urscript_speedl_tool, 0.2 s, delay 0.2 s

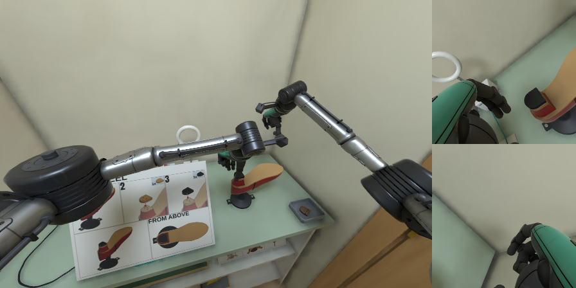R 249 280 579, 24 97 6, -22 0 97, 28, tips 16 18 106, 16 77 108, 6 43 74, -10 40 66, -21 39 59. L 65 346 389, -1 100 2, 23 2 -97, 42, tips 15 -18 125, 23 -75 126, 7 -75 126, -10 -41 66, -22 -39 59. Base. Camera 1423, 0 51 86, 100 -1 0

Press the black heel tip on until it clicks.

speedl(in_tool([0.000, 0.000, 0.000, 0.00, 0.00, 0.00]), a=5) # right
rq_move(182) # right
set_thumb([0.000, 0.000, 0.000]) # right
set_index([0.000, 0.000, 0.000]) # right
set_middle([0.000, 0.000, 0.000]) # right
set_ring([0.000, 0.000, 0.000]) # right
set_little([0.000, 0.000, 0.000]) # right
speedl(in_tool([-0.219, 0.082, -0.042, 0.00, 0.00, 0.00]), a=5) # left
rq_move(142) # left
set_thumb([0.000, 0.000, 0.000]) # left
set_index([0.000, 0.000, 0.000]) # left
set_middle([0.000, 0.000, 0.000]) # left
set_ring([0.000, 0.000, 0.000]) # left
set_little([0.000, 0.000, 0.000]) # left
set_base([0.000, 0.000, 0.00])
